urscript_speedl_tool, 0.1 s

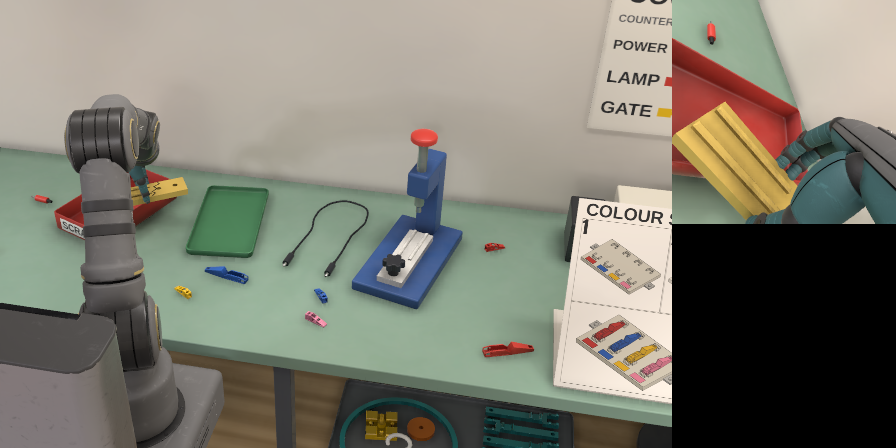R -364 919 1419, 10 99 2, -36 1 93, 43, tips 13 9 105, 18 64 105, 3 64 105. Base. Camera 1010, 1 58 82, 100 -1 0

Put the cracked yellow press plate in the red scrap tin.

speedl(in_tool([0.062, 0.154, 0.022, -0.11, -0.02, -1.17]), a=5)
rq_move(166)
set_thumb([0.000, 0.000, 0.000])
set_index([0.000, 0.000, 0.000])
set_middle([0.000, 0.000, 0.000])
set_base([0.000, 0.000, 0.00])
